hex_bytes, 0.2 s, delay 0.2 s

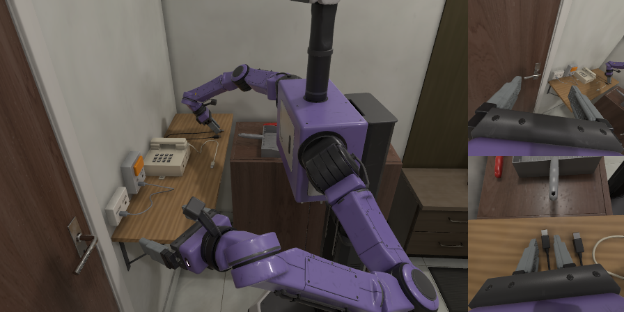R -119 820 1546, 57 82 4, 8 0 -100, 32. L -138 448 459, -74 28 61, 63 -4 78, 94. Base. Camera 839, -2 54 84, 100 4 0

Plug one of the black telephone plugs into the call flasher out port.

800801800815805810FFF800800800800800800000800800800
